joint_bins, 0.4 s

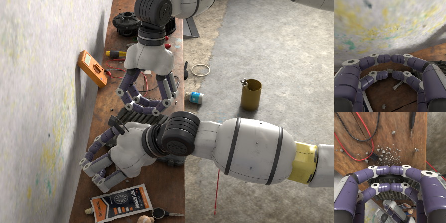R joints 126 26 -92 59 102 -82 -109, 1059 -237 21, 17 23 -96, -80 60 0, 0, tips 29 -12 210, 29 10 210, -29 11 208, -29 -11 208. L joints 115 -1 -80 32 -93 43 -97, 1264 -71 29, 63 -48 -61, -60 -80 0, 0, tips 29 13 210, 29 -10 210, -29 -19 211, -29 19 211. Torso joints 32. Camera 1302 827 1035, -21 -70 -68, -95 30 -2

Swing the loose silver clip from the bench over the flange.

128 128 128 128 128 128 128 0 128 128 128 128 128 128 128 128 128 128 128 128 128 128 128 128 128 128 128 32 128 136 129 128 116 129 128 122 129 128 134 129 128
